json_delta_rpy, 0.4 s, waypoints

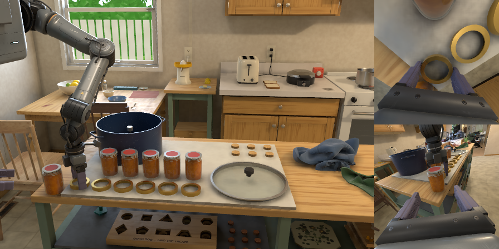R 140 -136 86, 77 61 -21, 62 -79 0, 84. L 326 -7 29, 1 0 -100, 72 -70 0, 73. Base. Camera 985 -994 665, -22 91 -34, 97 23 0

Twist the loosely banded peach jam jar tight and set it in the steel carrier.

{"right": {"position": {"x": 63.0, "y": 50.2, "z": -17.4}, "rotation": {"roll": 0.0, "pitch": 0.3, "yaw": 0.5}}, "left": {"position": {"x": -11.7, "y": -7.8, "z": 103.1}, "rotation": {"roll": 0.2, "pitch": 0.0, "yaw": 16.5}, "grip": 0.67}, "base": {"forward": 0.0, "left": 0.1, "turn_left": 0.0}}
